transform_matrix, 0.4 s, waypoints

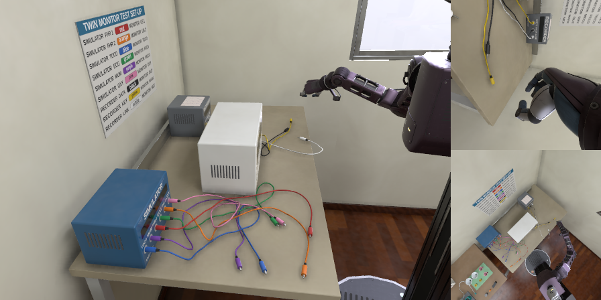R 425 -563 159, 18 -73 -67, 97 24 0, 11, tips 15 23 90, 15 56 91, 5 37 63, -8 34 55, -18 33 50. Base. Camera 316 854 666, 31 -81 -49, -94 -33 -4
matrix: -0.159 0.971 0.176 0.425 0.646 0.237 -0.726 -0.563 -0.747 -0.002 -0.665 0.159; gripper: 0.011; thumb: 0.015 0.023 0.090; index: 0.015 0.056 0.091; middle: 0.005 0.037 0.063; ring: -0.008 0.034 0.055; little: -0.018 0.033 0.050
base: 0.000 0.000 0.000

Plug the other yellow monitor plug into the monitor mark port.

matrix: -0.116 0.984 0.133 0.507 0.643 0.176 -0.745 -0.608 -0.757 -0.001 -0.653 0.048; thumb: 0.014 0.023 0.090
